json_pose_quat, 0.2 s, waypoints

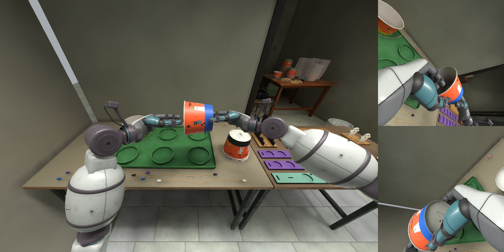R 729 -100 1108, -1 100 -1, 93 0 -37, 112, tips 21 -9 153, 30 123 155, 6 124 155. L 651 52 1137, 17 -99 -5, -91 -17 37, 33, tips 21 -31 153, 33 -84 155, 9 -85 154. Base. Head 0 35. Camera 223 0 1413, 82 0 -57, 0 -100 0
{"right": {"position": [0.729, -0.100, 1.108], "rotation": [0.584, -0.587, -0.401, -0.393], "gripper": 0.112, "thumb": [0.021, -0.009, 0.153], "index": [0.030, 0.123, 0.155], "middle": [0.006, 0.124, 0.155]}, "left": {"position": [0.651, 0.052, 1.137], "rotation": [0.536, 0.631, -0.356, 0.433], "gripper": 0.033, "thumb": [0.021, -0.031, 0.153], "index": [0.033, -0.084, 0.155], "middle": [0.009, -0.085, 0.154]}, "base": [0.000, 0.000, 0.000], "head": [0.002, 0.610]}

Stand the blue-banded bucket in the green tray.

{"right": {"position": [0.729, -0.101, 1.108], "gripper": 0.097, "thumb": [0.021, -0.001, 0.155], "index": [0.029, 0.118, 0.156], "middle": [0.006, 0.122, 0.155]}, "left": {"position": [0.659, 0.027, 1.134], "rotation": [0.535, 0.632, -0.344, 0.444], "gripper": 0.024, "thumb": [0.021, -0.037, 0.153], "index": [0.033, -0.077, 0.155], "middle": [0.009, -0.081, 0.154]}}
